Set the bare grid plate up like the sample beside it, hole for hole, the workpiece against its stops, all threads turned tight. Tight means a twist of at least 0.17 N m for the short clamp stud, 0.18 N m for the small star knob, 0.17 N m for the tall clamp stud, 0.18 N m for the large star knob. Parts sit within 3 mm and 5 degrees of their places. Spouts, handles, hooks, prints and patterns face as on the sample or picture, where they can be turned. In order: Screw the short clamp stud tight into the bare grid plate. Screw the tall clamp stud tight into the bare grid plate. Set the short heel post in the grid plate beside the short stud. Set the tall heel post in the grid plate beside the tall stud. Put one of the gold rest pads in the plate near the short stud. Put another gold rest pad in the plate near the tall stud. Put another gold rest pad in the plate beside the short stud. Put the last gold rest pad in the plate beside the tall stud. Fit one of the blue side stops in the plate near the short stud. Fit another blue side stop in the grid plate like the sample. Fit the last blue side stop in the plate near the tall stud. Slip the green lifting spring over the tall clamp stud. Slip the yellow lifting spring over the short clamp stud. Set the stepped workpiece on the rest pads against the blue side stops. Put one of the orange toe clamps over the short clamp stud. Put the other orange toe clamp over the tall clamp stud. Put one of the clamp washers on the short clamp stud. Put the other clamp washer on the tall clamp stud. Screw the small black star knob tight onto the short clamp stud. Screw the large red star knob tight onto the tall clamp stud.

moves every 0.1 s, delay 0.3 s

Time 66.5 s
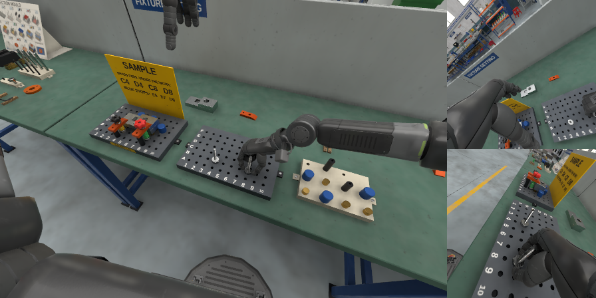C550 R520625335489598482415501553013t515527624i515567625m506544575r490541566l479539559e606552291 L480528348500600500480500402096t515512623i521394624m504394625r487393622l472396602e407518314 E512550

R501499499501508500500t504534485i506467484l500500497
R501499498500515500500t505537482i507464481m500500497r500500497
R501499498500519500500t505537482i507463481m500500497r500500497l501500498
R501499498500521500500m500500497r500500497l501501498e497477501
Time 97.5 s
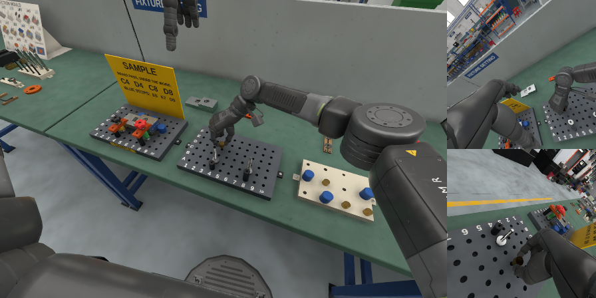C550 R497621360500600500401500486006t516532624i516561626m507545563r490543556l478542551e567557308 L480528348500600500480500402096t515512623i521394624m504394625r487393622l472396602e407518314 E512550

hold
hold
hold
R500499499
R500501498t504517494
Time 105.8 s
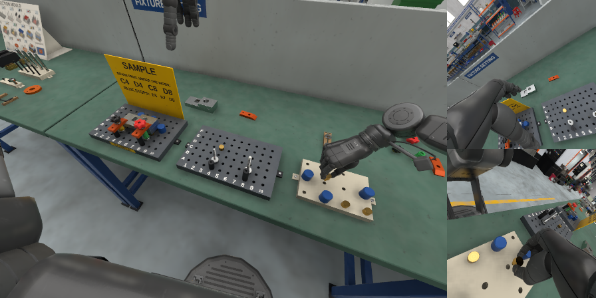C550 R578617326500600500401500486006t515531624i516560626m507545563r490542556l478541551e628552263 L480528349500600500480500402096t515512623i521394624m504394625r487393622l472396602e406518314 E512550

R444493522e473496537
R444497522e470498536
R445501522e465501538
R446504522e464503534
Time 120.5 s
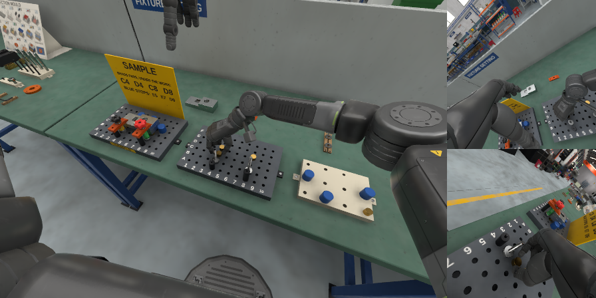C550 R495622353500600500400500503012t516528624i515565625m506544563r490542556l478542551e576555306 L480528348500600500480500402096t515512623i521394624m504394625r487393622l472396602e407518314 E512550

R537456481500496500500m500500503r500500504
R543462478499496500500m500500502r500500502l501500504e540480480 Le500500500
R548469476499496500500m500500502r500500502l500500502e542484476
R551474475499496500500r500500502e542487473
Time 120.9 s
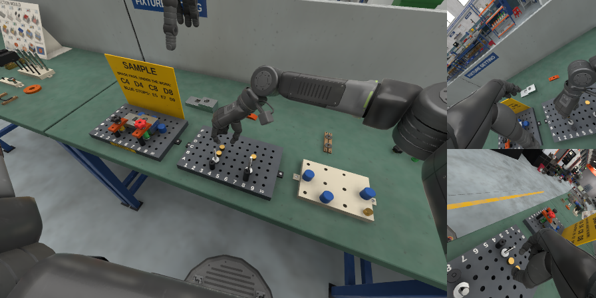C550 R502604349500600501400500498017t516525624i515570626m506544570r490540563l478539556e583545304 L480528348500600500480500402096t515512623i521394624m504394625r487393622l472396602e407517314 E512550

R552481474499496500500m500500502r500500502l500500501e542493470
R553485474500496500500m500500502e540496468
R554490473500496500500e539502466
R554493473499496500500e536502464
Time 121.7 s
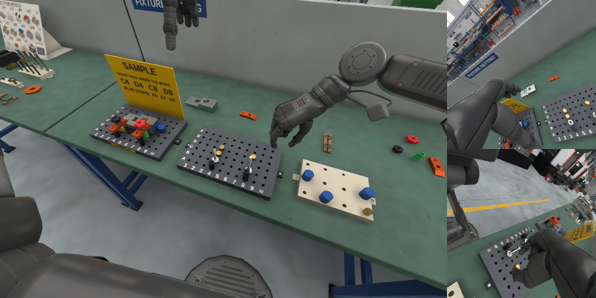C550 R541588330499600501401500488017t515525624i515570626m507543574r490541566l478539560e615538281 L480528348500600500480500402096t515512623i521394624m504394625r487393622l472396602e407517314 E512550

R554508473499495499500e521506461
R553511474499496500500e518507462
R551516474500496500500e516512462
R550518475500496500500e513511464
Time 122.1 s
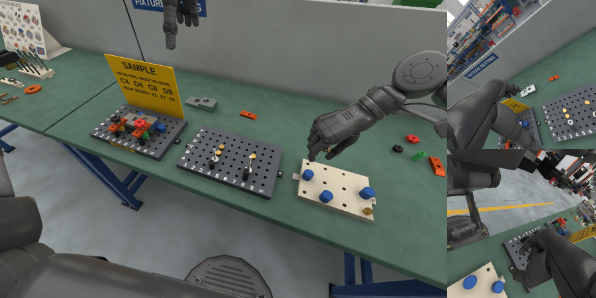C550 R563590320500600500402500483017t515525624i515570626m507543574r490541566l478539560e626542265 L480528349500600500480500402096t515512623i521394624m504394625r487393622l472396602e407518314 E512550

R549523475500496499500e510511467
R547528477500496499500e507510472
R542535479499496499500e505511477
R537540481500496500500e503511484
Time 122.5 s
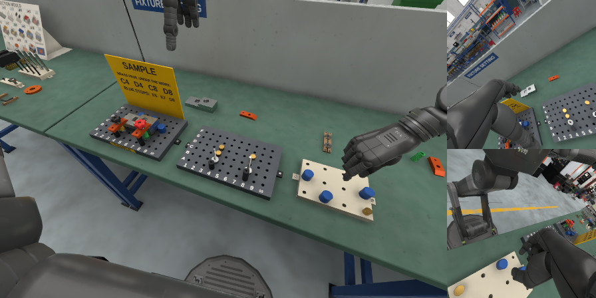C550 R583597311499600500403499477017t515525624i515570626m507543574r490541566l478539560e633545250 L480528349500600500480500402096t515512623i521394624m504394625r487393622l472396602e406518314 E512550

R528545486500496500500e502510490
R517547491500496499500
R508541495
R502529498
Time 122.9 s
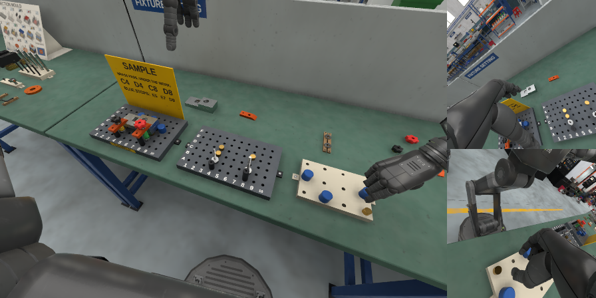C550 R599611303499600500404499472017t515525624i515570626m507543574r490541566l478539560e635550240 L480528349500600500480500402096t515512623i521394624m504394625r487393622l472396602e406518315 E512550

R500516500
R499507500
hold
hold
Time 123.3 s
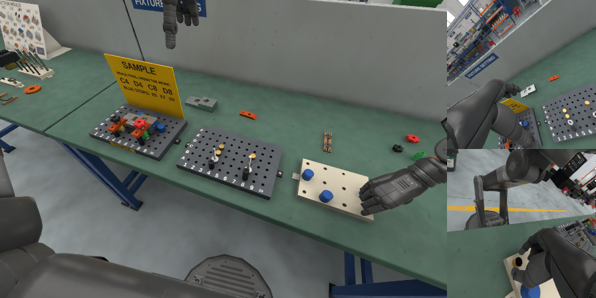C550 R603625301500600500405500469017t515525624i515570626m507543574r490541566l478539560e635553241 L480528349500600500480500402096t515512623i521394624m504394625r487393622l472396602e406517314 E512550

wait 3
R498499500
hold
hold
R498499500
hold
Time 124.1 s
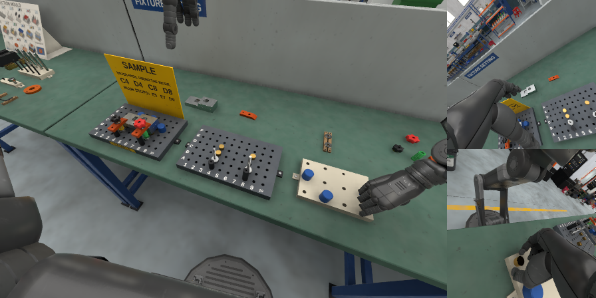C550 R603627301500600500405500469017t515525624i515569625m507543574r490541566l478539560e635553241 L480528349500600500480500402096t515512623i521394624m504394625r487393622l472396602e407517314 E512550

Ri500499500
R499499500t500504500i500495500
hold
Ri500494500
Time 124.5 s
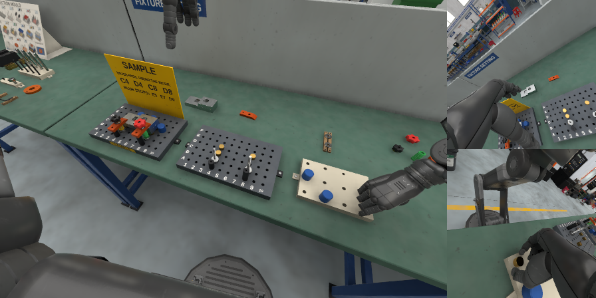C550 R603626301500600500405500469017t515525624i515569625m507543574r490541566l478539560e635553241 L480528349500600500480500402096t515512623i521394624m504394625r487393622l472396602e407517314 E512550

R500499501t499503500i500494500
Rt499503500i500494500
R499499500t500503500i501494500
Rt501500500i500497499
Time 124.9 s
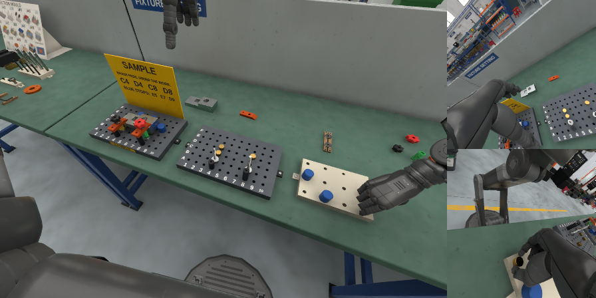C550 R603626301500600500405500469012t516528624i515566626m507543574r490541566l478539560e635553241 L480528349500600500480500402096t515512623i521394624m504394625r487393622l472396602e407517315 E512550

Rt501507498i501492497m500500499r500500499l501500499
R500494499t501514496i502486495m500500497r500500497l501500497
R499485499t501518494i503484494
R494475502500501500500m500500497r500500497
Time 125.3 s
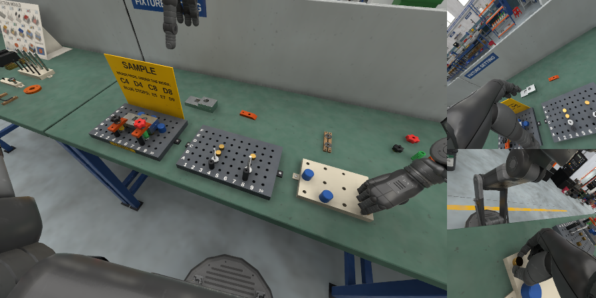C550 R603626301500600500405500469008t515529624i515561626m507543574r490541566l478539560e635553242 L480528349500600500480500402096t515512623i521394624m504394625r487393622l472396602e407517314 E512550

R486470506500502500500t502517495i503484494m500500497r500500497l501500497
R475468512500505500500m500500497
R464470518500506500500m500500497r500500497
R455473522500508500500m500500497r500500497l500500498e496490520
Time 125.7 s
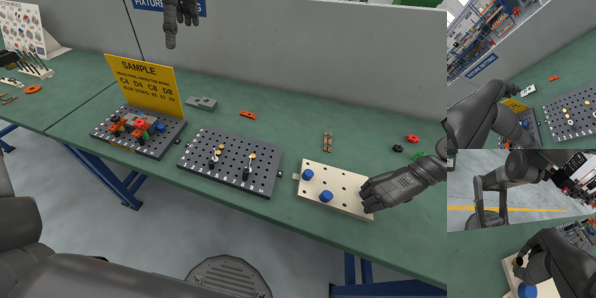C550 R602622301500600500405500469006t515531624i516560625m507544571r490540563l479539557e635552240 L480528349500600500480500402096t515512623i521394624m504394625r487393622l472396602e406517314 E512550

R452476524500508500500e494490525
R452478523500508500500m500500497r500501497l500501498e492491528
R451480524500508501500e491492529
R450482524500508501500m500500497l500501499e488491533
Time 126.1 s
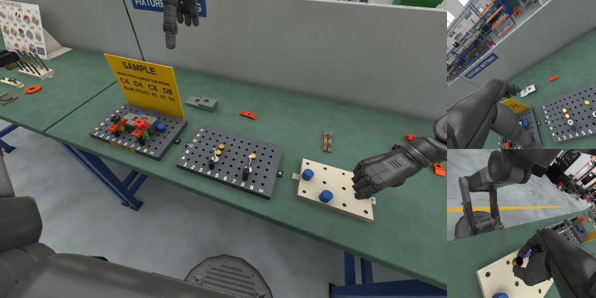C550 R590611308500600500403500477006t515531624i516560625m507544568r490540560l479539554e634550246 L480528349500600500480500402096t515512623i521394624m504394625r487393622l472396602e406517315 E512550

R450484524501508500500
R450486524501508500500t503517495m500501498r499501499l500501499
R450488524501508500500
R449492525500508501500e478493536
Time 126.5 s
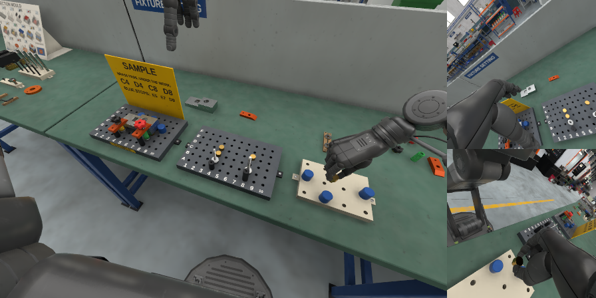C550 R571603318500600499401500488006t515531624i516560625m507544565r490541557l479540552e630546257 L480528349500600500480500402096t515512623i521394624m504394625r487393622l472396602e406518314 E512550

R449495525500508501500r500501499l500501499e475490536
R449500525501508500500
R450506524501508500500
R453515522501508500500
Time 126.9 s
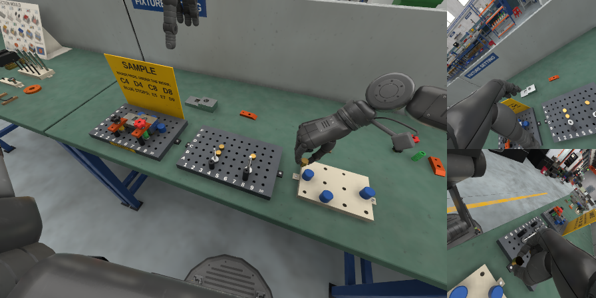C550 R554599326500600500400500497007t516531624i516560625m507545563r490542557l478541551e623544271 L480528349500600500480500402096t515512623i521394624m504394625r487393622l472396602e407517314 E512550

R457525521501508500500e470507530
R466534516501508500500e474510524
R477540511500507500500e481515517
R488536505500506501500e488514510
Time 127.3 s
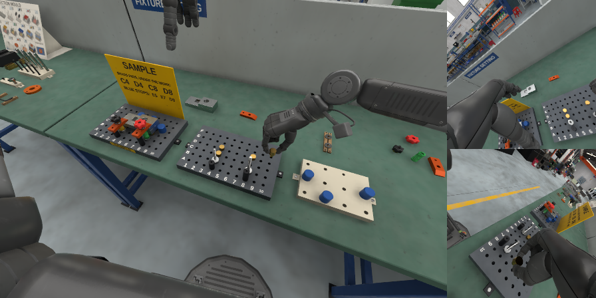C550 R532601337500600500400500509007t516531624i516560625m507545563r490542556l478542551e612542285 L480528349500600500480500402096t515512623i521394624m504394625r487393622l472396602e407517314 E512550

R496529502501504500500e494512505
R500516500
R501508498501501500500
hold
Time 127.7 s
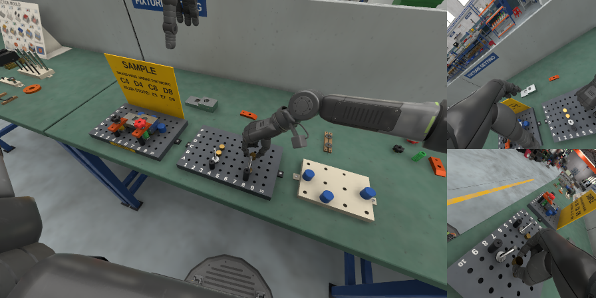C550 R522614342500600499402501518007t516531624i516560625m507545563r490542556l478542551e603547293 L480528348500600500480500402096t515512623i521394624m504394625r487393622l472396602e407517314 E512550

R501498499
hold
hold
hold
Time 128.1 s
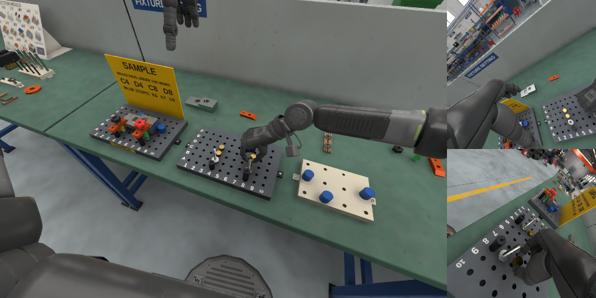C550 R521620343500600500402500520007t516531624i516560625m507545563r490542556l478542551e603549293 L480528348500600500480500402096t515512623i521394624m504394625r487393622l472396602e407518314 E512550

R501499498
R502499498
hold
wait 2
R500499499
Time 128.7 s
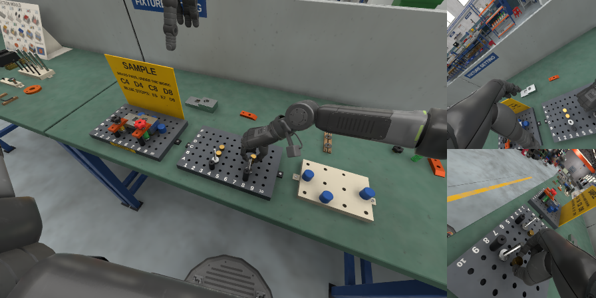C550 R522620342500600500402500520007t516531624i516560625m507545563r490542556l478542551e603549293 L480528348500600500480500402096t515512623i521394624m504394625r487393622l472396602e407518314 E512550

R500501499
R500503499
R500504499
R500503499
R500503499
R500503499
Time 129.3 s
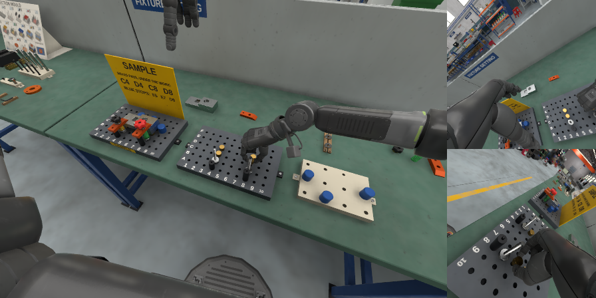C550 R522621342500600500402500520007t516531624i516560625m507545563r490542556l478542551e603550293 L480528348500600500480500402096t515512623i521394624m504394625r487393622l472396602e407518314 E512550

R500504499t504517495r500501500
R500505499
R501506499
R500505499
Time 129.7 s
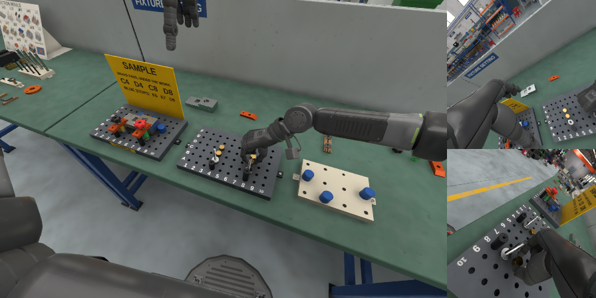C550 R522623342500600500402500520007t516531624i516560625m507545563r490542556l478542551e603551293 L480528348500600500480500402096t515512623i521394624m504394625r487393622l472396602e407518314 E512550

R500503499
hold
hold
Rt501514496i501487496
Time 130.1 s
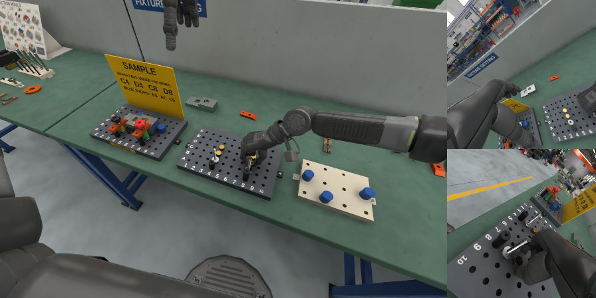C550 R522625343500600500402500520007t517531624i516560625m507545563r490543556l478542550e603552293 L480528348500600500480500402096t515512623i521394624m504394625r487393622l472396602e407518314 E512550

R500499499499500500500t500505499i500495499
Rt500499500i500501500
R500498499
R501491499t500498500i500502500
